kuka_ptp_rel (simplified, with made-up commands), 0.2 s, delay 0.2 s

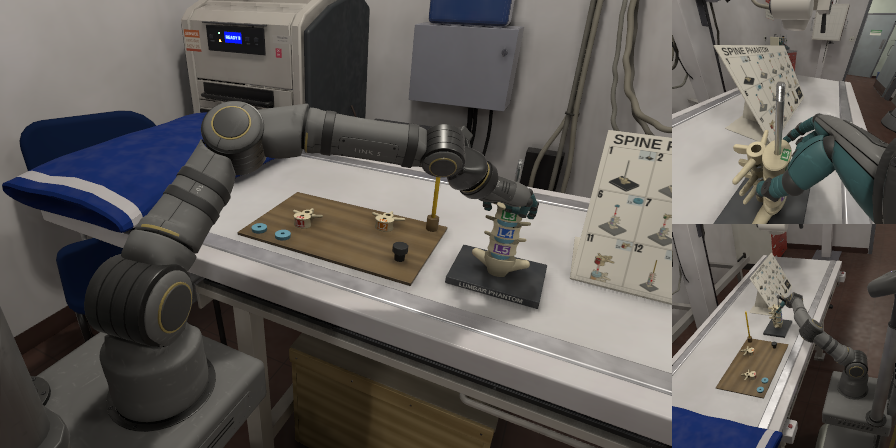R joints -9 52 -75 83 78 35 20, 553 -377 156, 65 3 -76, 4 -100 -1, 41, tips 13 3 105, 12 76 105, 6 36 58. Torso joints 404. Base. Camera -239 -436 515, 78 41 -47, 47 -88 1

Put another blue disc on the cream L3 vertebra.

PTP_REL {A1 -1.42, A2 -2.90, A3 -0.64, A4 3.72, A5 0.15, A6 -0.53, A7 -3.31}
GRIP(42.1)
